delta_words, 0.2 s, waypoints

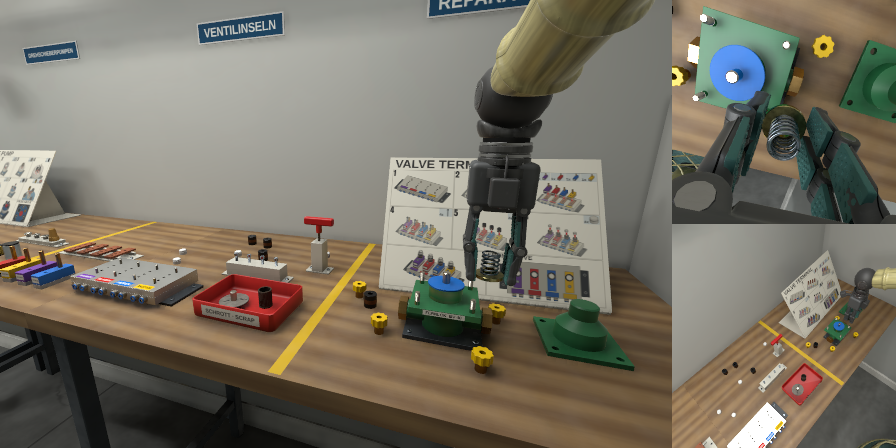R 221 185 449, -1 100 0, 94 1 -33, 37. Base. Camera 321, 0 26 96, 100 1 0

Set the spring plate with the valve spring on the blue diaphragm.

R left 30 up 13 away 30 tipaway 0 close 8 B500500500
